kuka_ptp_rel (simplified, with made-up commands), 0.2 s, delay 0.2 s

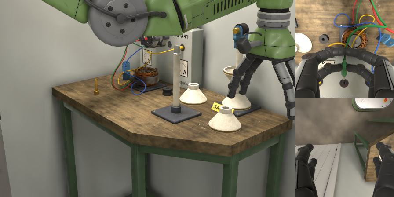R joints 23 -34 79 64 126 140 13, 405 -335 174, 0 0 -100, 0 100 0, 126, tips 18 -74 147, 18 74 147, -18 74 147, -18 -74 147. L joints 10 29 11 69 126 140 27, 589 283 149, -1 0 -100, 0 100 0, 0, tips 18 7 130, 18 -5 131, -18 -11 129, -18 10 129. Torso joints 807. Base. Camera -228 -788 451, 56 75 -34, 80 -60 -1

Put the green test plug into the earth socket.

R: PTP_REL {A1 -0.03, A2 0.19, A3 -0.08, A4 -0.16, A5 0.00, A6 -0.02, A7 0.04}
L: PTP_REL {A1 -0.02, A2 0.16, A3 -0.09, A4 -0.21, A5 0.13, A6 -0.19, A7 0.15}
